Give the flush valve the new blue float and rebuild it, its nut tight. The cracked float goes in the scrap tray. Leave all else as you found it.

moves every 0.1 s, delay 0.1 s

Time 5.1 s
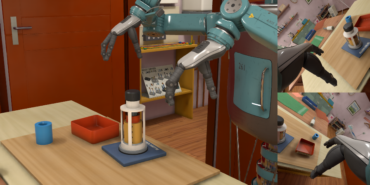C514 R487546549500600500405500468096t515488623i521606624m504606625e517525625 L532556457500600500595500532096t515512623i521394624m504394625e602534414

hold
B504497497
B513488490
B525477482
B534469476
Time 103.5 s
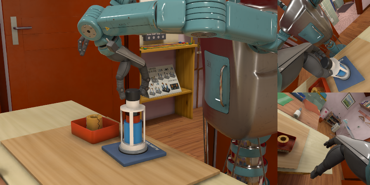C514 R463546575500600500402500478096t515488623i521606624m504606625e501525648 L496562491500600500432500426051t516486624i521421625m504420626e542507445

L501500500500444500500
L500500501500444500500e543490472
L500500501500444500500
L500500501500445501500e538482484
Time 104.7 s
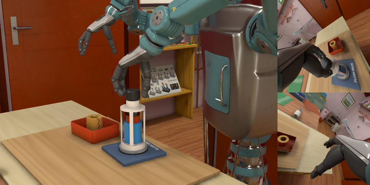C514 R464546575500600500402500478096t515488623i521606624m504606625e501525648 L497562492501600500594499466050t516486624i521421625m504420626e567486437

L498499500500453501500e475516504
L498499500500448501500
L498500500500445501500
L499500500500444500500
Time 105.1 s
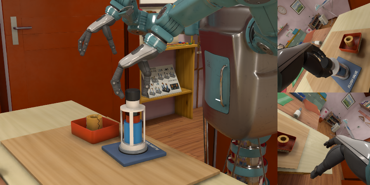C514 R464546575500600500402500478096t515488623i521606624m504606625e501525648 L496562491500600501594500534050t516486624i521421625m504420626e555487444

L499500499500443500500e463490543
L500500499499443500500
L500500500499444499500t500499500i500501500m500501500
L500500500500444499500t500493499i500504499m500503499e475504533
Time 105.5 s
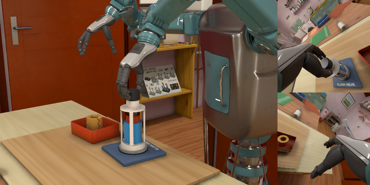C514 R463546575500600500402500478096t515488623i521606624m504606625e501525648 L496562491500600500540500592050t516486624i521421625m504420626e541486460

L500500499500447500500t500499500i500501500m500501500
L500500499499458500500m500501500
L500501499499471500500t499502500i500500501
L500500499500485500500i500501500
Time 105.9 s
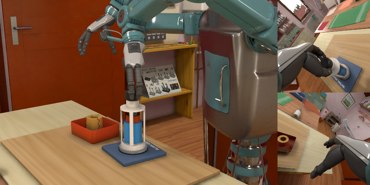C514 R464546575500600500402500478096t515488623i521606624m504606625e501525648 L496562491500600500478500598046t516483624i521422625m504422625e535488467

L500500500
hold
hold
L500500500500501500500t500499500i500501500m500501500
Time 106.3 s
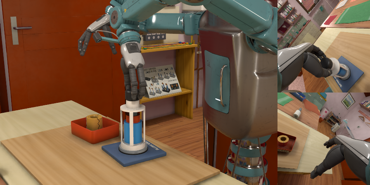C514 R463546575500600500402500478096t515488623i521606624m504606625e501525648 L496562491500600500465500594046t515484624i521423625m504422625e534489468

L500500500500504500500t500495500i500505500m500505500
L500500500500513500500
L500500500500524500500t500496500i500505500m500505500
L500500500500539500500t500496500i501500500m500505500e513490487
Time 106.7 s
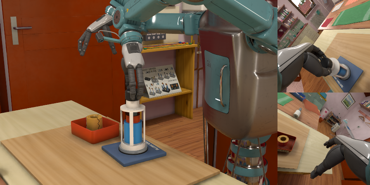C514 R463546575500600500402500478096t515488623i521606624m504606625e501525648 L496562491500600500477500597038t515480624i521427625m504427625e534489467

L500500500500550500500t500501500i500501500m500502500
L500500501500556500500t501486498i500510498m500504499
L500500501501557500500t502471492i499519495m501508497e529498463
L501500501501557500500t503461485i499525491m501512495
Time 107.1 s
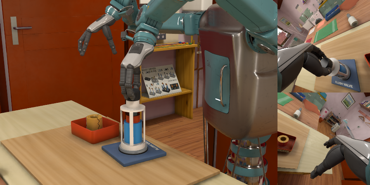C514 R463546575500600500402500478096t515488623i521606624m504606625e501525648 L496562491501600500556499583034t515478624i521429625m504429625e544485455

L501500500500557500500i499524492e537510456
L501500500500558500500t503462485i499526491m501514495
L500500500500557500500t503464486i498525492e540519460
L500500499501552501500t503466488i498524493m501513496
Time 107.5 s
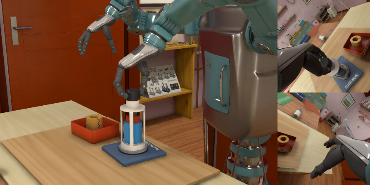C514 R464546575500600500402500478096t515488623i521606624m504606625e501525648 L496562492501600500597499525032t515477624i522429625m504429625e556489441

L501500499500547500500t503470490i498521494m500512497
L501500499500544500500t502474492i499518495m500510497
L500500500500541500500t502478494i499516496e509518489
L499500500501540500500t501480495i499515497m501508498e500530490
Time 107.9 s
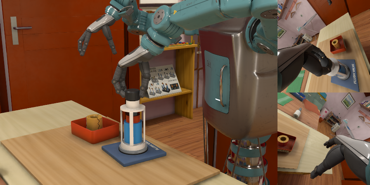C514 R463546575500600500402500478096t515488623i521606624m504606625e501525648 L496562492500600500591500459033t515477624i521429625m503429625e567497431

L499500499500541500500t501482495i499514497e494537491
L500500499500544500500i499512497m501507498e487538497
L500500499500547500500
L500500499500551500500t501479494i499514496
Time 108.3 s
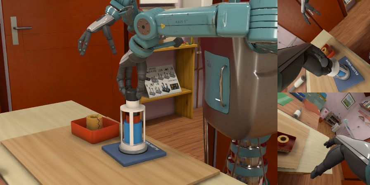C514 R463546575500600500402500478096t515488623i521606624m504606625e501525648 L496562491500600500552500415034t516478624i521429626m504429625e566510428

L500500499499555500500t501476493i499517495m501509497
L500500499499558500500t501473492i499519495m501510497
L500500500500559500500t501472491i499520494m501511496
L499500500500558500500e459501535
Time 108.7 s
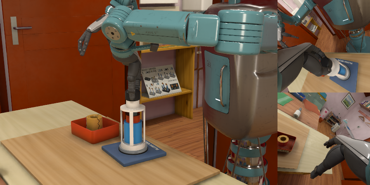C514 R463546575500600500402500478096t515488623i521606624m504606625e501525648 L496562491500600501466501406033t516478624i521429625m504429625e547517438

L499500500500558501500i499519494e462493538
L499500500499558501500
L499500500499557501500t501473492i499518495m501510497e472488537
L499500500499550500500e481479532
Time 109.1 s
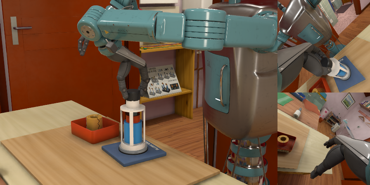C514 R463546575500600500402500478096t515488623i521606624m504606625e501525648 L496563491500600501412501452033t516478624i522429625m504430625e536516449

L499500500498541500500t501480495i499513497m500507498e488476526
L500500500498523501500t500493499i499504499m500503499
Lt500501500i500499500m500499500
L500500500499499501500i500499500
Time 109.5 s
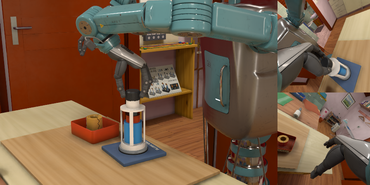C514 R463546575500600500402500478096t515488623i521606624m504606625e501525648 L496563491500600501400500497035t516479624i522429626m504429625e531509459

L500500500500497500500t500501500i500499500m500498500
L500500500500494500500t500502500i500498500m500498500e501497499
L500500500500490500500t499505500i500495500m500494500
L500500500500478500500t499507500i499492500m500494500
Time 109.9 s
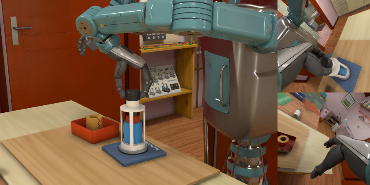C514 R463546575500600500402500478096t515488623i521606624m504606625e501525648 L496562491500600500400500491040t516481624i522426626m504427626e531509459

L500501499500465500500t499504500i499495500e511501482
L500500499500454500500
L501499500500447500500e526498467
L501499501500444500500
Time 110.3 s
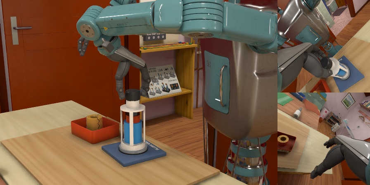C514 R463546575500600500402500478096t515488623i521606624m504606625e501525648 L496563491500600500419500441050t515486625i521420626m504421626e535509452

L501500500500444500500e538495464
L501500500500444500500
Re500500500 L500500501501444500500e542491471
L500500501501444501500
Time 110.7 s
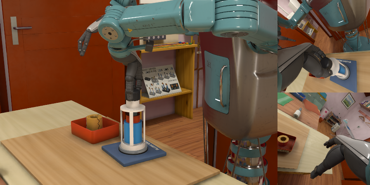C514 R463546575500600500402500478096t515488623i521606624m504606625e501525648 L496563491500600499487499401050t515486624i521420626m504421626e550507438

L500500501500445501500
L500499501501451500500e530478492
L500499501501458500500
L500499501501462500500e514462510
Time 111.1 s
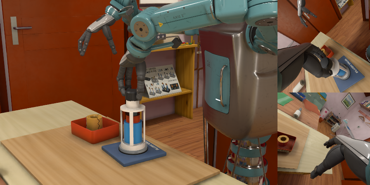C514 R463546575500600500402500478096t515488623i521606624m504606625e501525648 L496563491500600500563500422050t515486624i521420626m504421626e566497432

L500499501500465500500e507463515
L500500500500467500500e503474512
L500501500500468500500e498491506
L500500500500465500500e493506500
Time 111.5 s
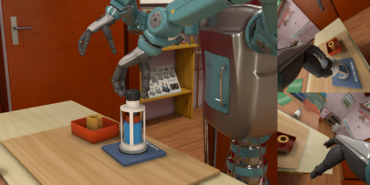C514 R463546575500600500402500478096t515488623i521606624m504606625e501525648 L496563491500600500589500455050t515486624i521420626m504421626e568487436

L499500501500459500500e485514499
L497499500500453501500e475514505
L497499500500449501500
L499499500501445500500
